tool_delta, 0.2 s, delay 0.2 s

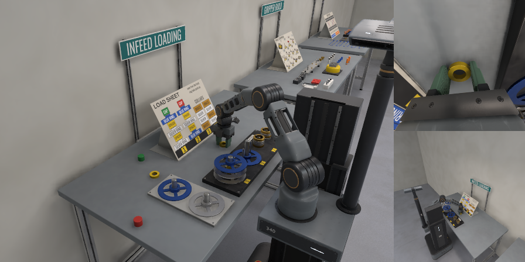R 126 811 1353, 0 100 -1, 82 -1 -57, 42. Base. Camera 824, -1 48 88, 100 1 0

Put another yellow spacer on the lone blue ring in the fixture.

R498504467500500500487 B500500500
